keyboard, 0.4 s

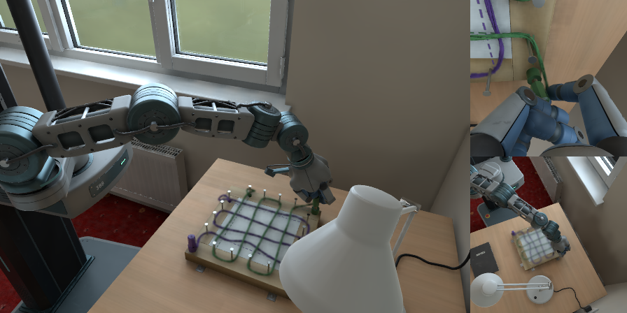R 231 594 653, 44 89 14, 77 -45 46, 0, tips 0 22 128, 9 0 152, 0 -19 95, -8 0 152. Base. Camera 665, 0 57 82, 100 0 0

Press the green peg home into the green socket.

> f3 s2 i4 j2
